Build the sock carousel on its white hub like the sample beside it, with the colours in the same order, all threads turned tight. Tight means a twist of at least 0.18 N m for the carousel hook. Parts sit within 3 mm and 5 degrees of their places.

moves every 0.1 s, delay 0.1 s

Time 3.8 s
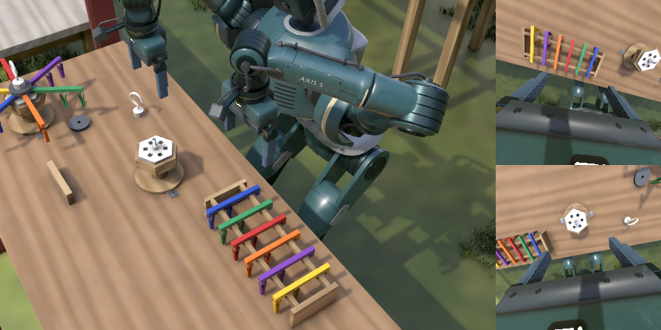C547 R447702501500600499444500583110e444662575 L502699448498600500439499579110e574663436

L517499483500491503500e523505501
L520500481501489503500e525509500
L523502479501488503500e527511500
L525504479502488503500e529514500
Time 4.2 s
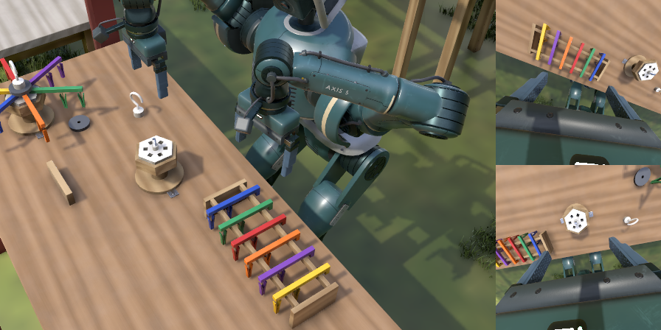C547 R447702501500600499444500583110e444662575 L510699440494600500428495569110e583665437

L526506480503488504500e530517499
L526509481504488504500e530521499
L526512483505488504500e529525498
L524515486506489504500e527529497
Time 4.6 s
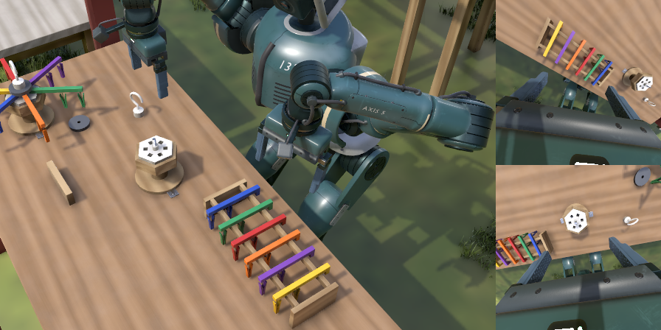C547 R447702501500600499444500583110e444662575 L521702432487599504417487555110e596673437

L521519488507490505500e524532496
L518522491508491505500e521535495
L513525495508493504500e515537493
L507527500509495503500e509539491
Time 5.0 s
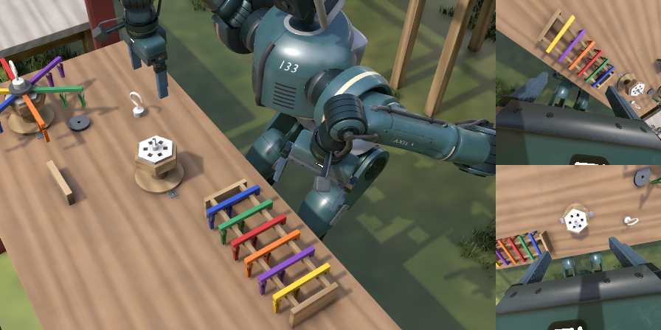C547 R447702501500600499444500583110e444662575 L529711427479597512412476541110e607687435

L500527504509498503500e503537490
L494526508509500503500e498536489
L489525512508502503500e492536487
L485524516507505502500e485536485
